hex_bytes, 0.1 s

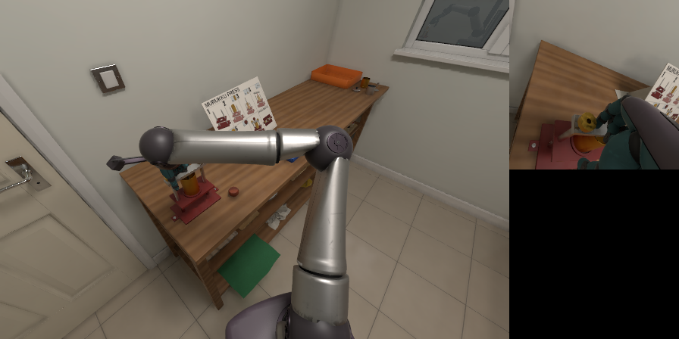R -246 453 433, 0 100 0, -35 0 94, 28, tips 15 19 124, 14 82 125, 6 44 74, -10 40 66, -21 39 60. Base. Camera 650, 0 68 73, 100 0 0

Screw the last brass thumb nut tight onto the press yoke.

82A7D2801800800800BC1800800800800800800800800800800800800800800800800800800
